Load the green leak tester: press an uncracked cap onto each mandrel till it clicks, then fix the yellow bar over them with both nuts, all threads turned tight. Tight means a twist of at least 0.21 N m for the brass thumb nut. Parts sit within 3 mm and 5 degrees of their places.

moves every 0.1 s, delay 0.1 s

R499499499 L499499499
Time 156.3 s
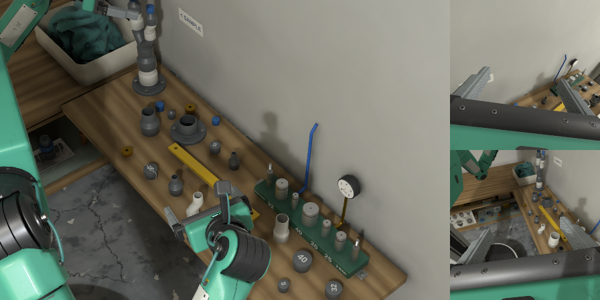C546 R484754463465539585590491542110e456794364 L444753618596529502501502400110e328803602

B500496501
B501485505
B502469510
B503455514
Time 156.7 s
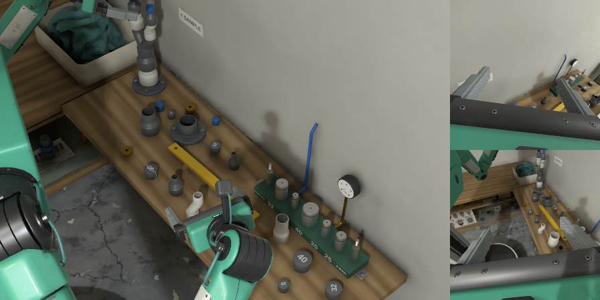C546 R485754462464540585590491543110e458794363 L443753617596529503502501400110e329803600

L502497493 B503447516
B504442518
B504441519
R498499502 B504446518
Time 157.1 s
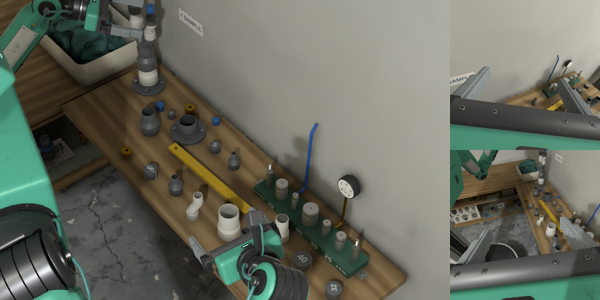C546 R496754445460539583588491547110e472794348 L447753598595530507507502400110e332803579

B503455515
B502466510
B501481506
hold
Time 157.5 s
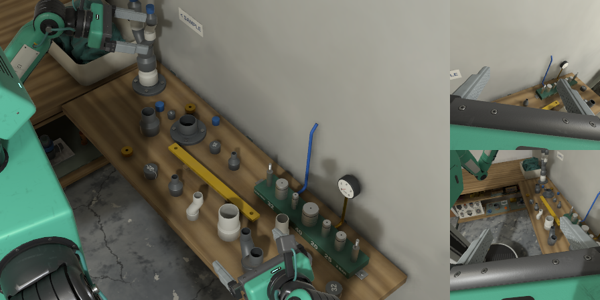C546 R506754434456539581586491550110e487794335 L451753585595530511511502401110e337803559

hold
hold
hold
hold
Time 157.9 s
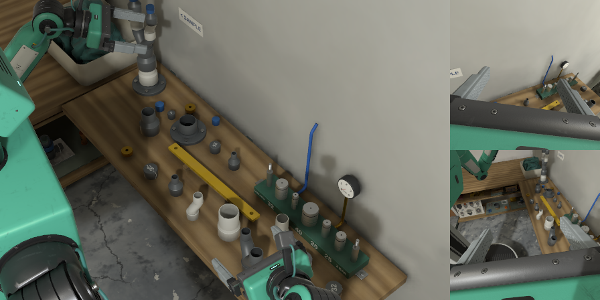C546 R505754435456539581586491551110e488794334 L450753586595529511511501401110e337803558

hold
hold
hold
R503517509497503500460 L506516501499498503460
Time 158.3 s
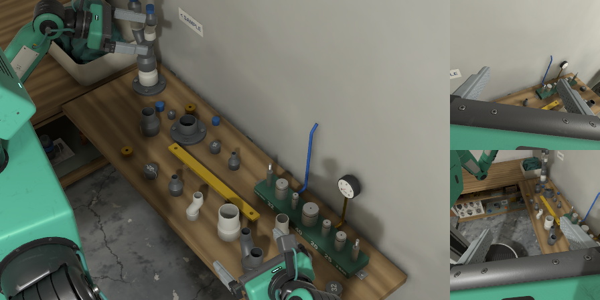C546 R506754434456539581586491550110e488794334 L450753585595530511511502401110e337803558

R508535517494506499460 L513534500497496506460
R512545522491508499460 L517545501496494509460
R513547523489510499462 L518547501496493512467
R513549523488511499500 L518548501495493513500
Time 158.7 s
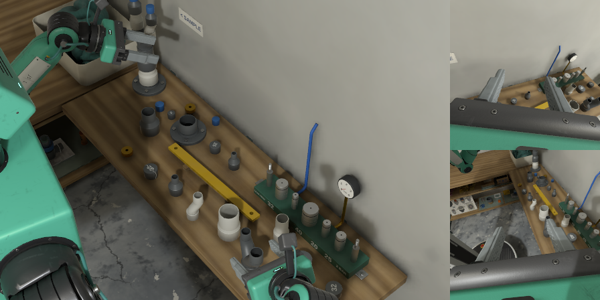C546 R509769442464547580590495543057e486796335 L456768586591539516518499402054e337805556

R513550523488511499500e501508510 L518549500495493513500
R514549523488511499500e502510514 L517548500495492512500
R514549523488511498500e503510517 L517548500495492512500
R513548522488511498500e503510519 L517548500495493513500
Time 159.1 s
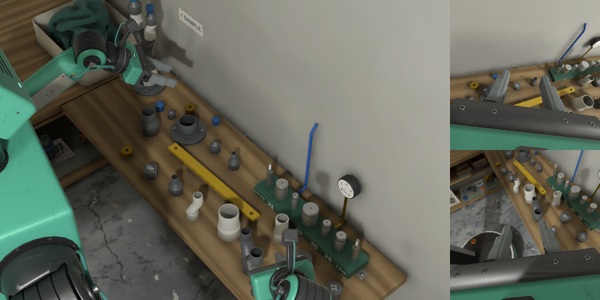C546 R515791452477562575596501529044e487799338 L464789586579557522529496404049e343807557

R513549522488511499500e503512521 L517548500495493513500
R513549522488511499500e503513524 L517548500495493513500e529512496
R513548521488511498500e503513526 L517547500495493512500
R513549522487511498500e502514529 L518548500495492512500
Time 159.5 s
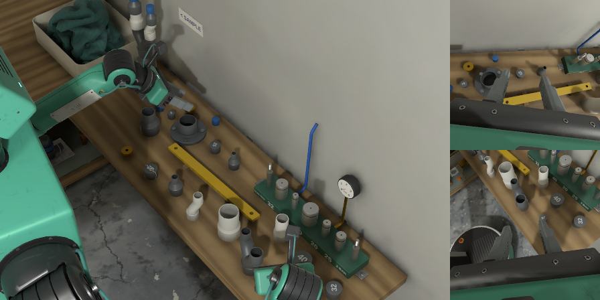C546 R521812462489575566599503514044e488804347 L471810587565572525540496408049e353811556

R512548522488511499500 L517547500496492512500
R511547521488511499500 L516547501495493513500
R509546519488511499500 L516547502495493513500
R507539516490509499500 L516543504496494510500
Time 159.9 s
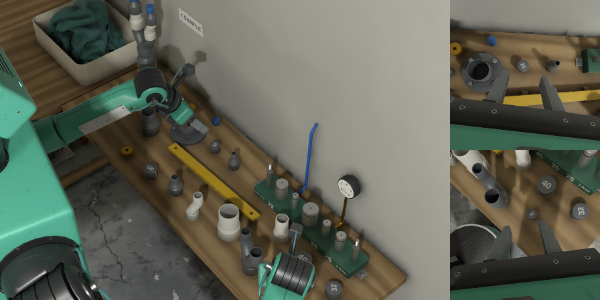C546 R526833471499586552600502498044e488809360 L479831588547585525550498414049e366815554

R504530512492507499500 L514537504497495507500e520497506
R501517507 L507521502499497504500e510494510
R499504502499502499500 L501506501
hold
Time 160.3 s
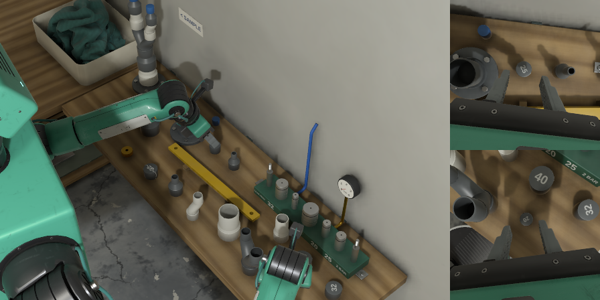C546 R528844476504590543599501489044e488812369 L484845589537589525556500417049e375815556

hold
hold
hold
L499498500
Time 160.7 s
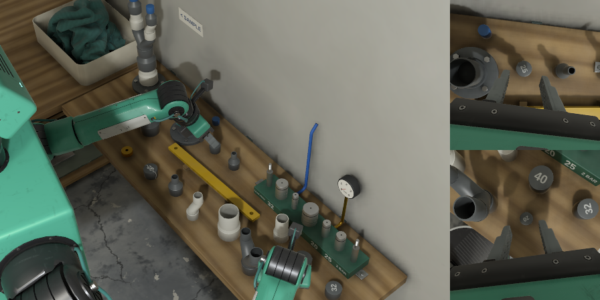C546 R528844476505590543599500489044e488812369 L484844589537589525556500417049e375815556

hold
hold
R500499499
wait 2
R501516507
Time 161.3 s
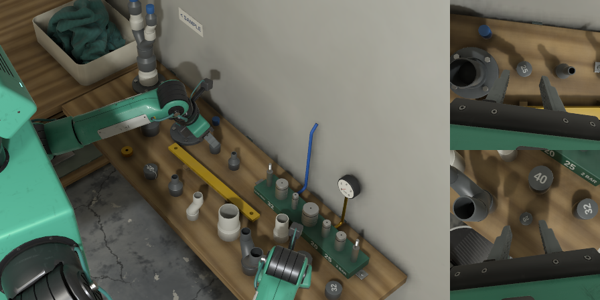C546 R528844476505590543599500489044e488812369 L484844589537589525556500417049e374814556

R503532513e493508516
R502531513
R501519509
R500508504
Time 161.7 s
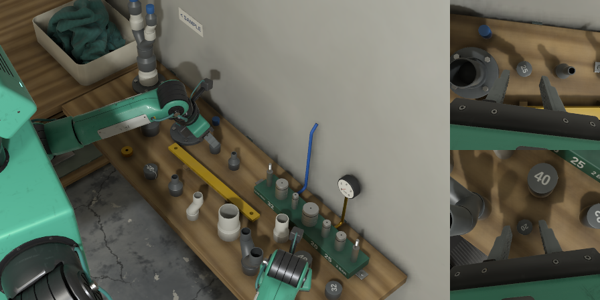C546 R529854480505590543599500489044e486815373 L484844589537589525556500417049e374814556

hold
hold
R499499499500500500460
R499499499500500500460
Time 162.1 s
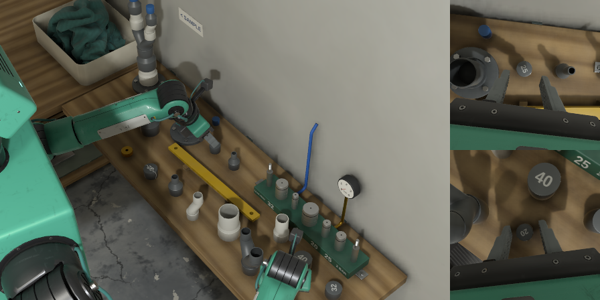C546 R529856481505590543599500489044e485815374 L484844589537589525556500417049e374814556

R499499499500500500464
hold
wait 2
R501487501
R504473504
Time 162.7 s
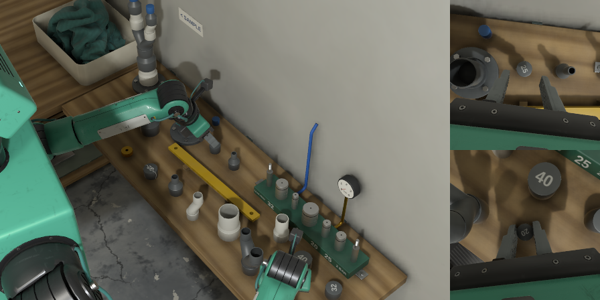C546 R529856481505590543599500489025e485815374 L484844589537589525556500417049e374814556

R510463511
R515461519
R522465526e522488534
R526473531e521487540
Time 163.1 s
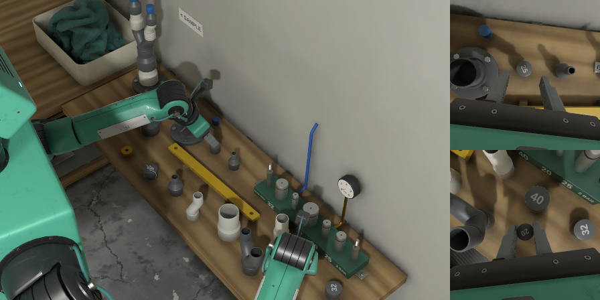C546 R533843486505590543599500489025e492811379 L484844589537589525556500417049e374814556

R530482535e520485543
R531489536e518483543
R528494532e514484539
R523497527
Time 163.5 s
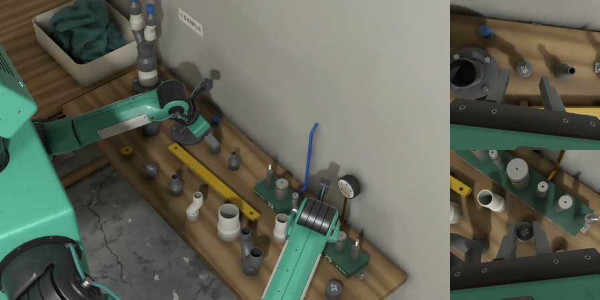C546 R545835500504590543599501489025e500805397 L484844589537589525556500417049e374814556

R513499515
R504499504
hold
hold
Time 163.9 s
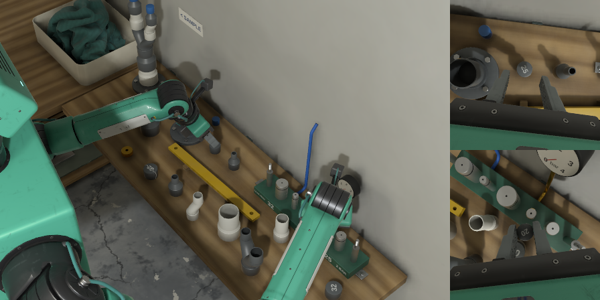C546 R552834508505590543599500489025e503801405 L484844590537589525556500417049e374814556

hold
hold
R507501511
R513503522
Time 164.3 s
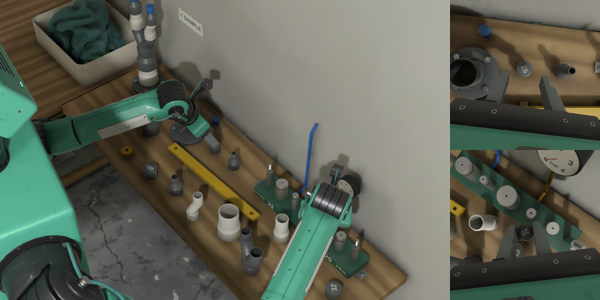C546 R552834508505590543599500489025e503801405 L484844589537589525556500417049e374814556

R511505519
R505508508
R501511501
R499513499
